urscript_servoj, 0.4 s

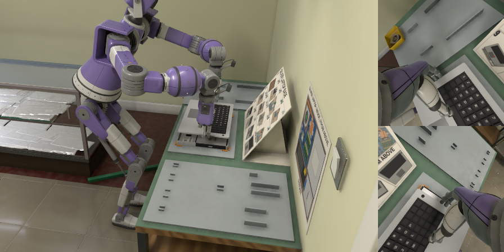R joints 106 65 -85 97 86 -88 122, 489 -305 893, -4 60 -80, -4 -80 -60, 83, tips 15 -3 124, 23 96 125, 6 96 125, -10 40 66. L joints 95 13 -71 89 70 -105 160, 490 -46 891, -4 -58 -81, 3 -81 58, 84, tips 15 2 124, 24 -96 125, 6 -96 126, -10 -40 66. Torso joints 409. Base. Camera 607 -1606 1654, -13 85 -51, 99 17 2
servoj([1.8550, 1.1323, -1.4848, 1.6863, 1.4938, -1.5297, 2.1309]) # right
rq_move(33) # right
set_thumb([0.015, -0.003, 0.124]) # right
set_index([0.023, 0.096, 0.125]) # right
set_middle([0.006, 0.096, 0.125]) # right
set_ring([-0.010, 0.040, 0.066]) # right
servoj([1.6662, 0.2344, -1.2352, 1.5499, 1.2163, -1.8246, 2.7872]) # left
rq_move(33) # left
set_thumb([0.015, 0.002, 0.124]) # left
set_index([0.024, -0.096, 0.125]) # left
set_middle([0.006, -0.096, 0.126]) # left
set_ring([-0.010, -0.040, 0.066]) # left
set_torso([0.409])
set_base([0.000, 0.000, 0.0000])

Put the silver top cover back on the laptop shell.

servoj([1.8275, 1.1592, -1.4893, 1.6539, 1.4946, -1.4911, 2.0677]) # right
rq_move(73) # right
set_index([0.023, 0.089, 0.126]) # right
set_middle([0.006, 0.088, 0.125]) # right
set_ring([-0.010, 0.040, 0.065]) # right
servoj([1.6821, 0.1810, -1.2936, 1.5009, 1.2242, -1.7561, 2.8104]) # left
rq_move(73) # left
set_index([0.024, -0.089, 0.126]) # left
set_middle([0.006, -0.087, 0.125]) # left
set_ring([-0.010, -0.041, 0.065]) # left
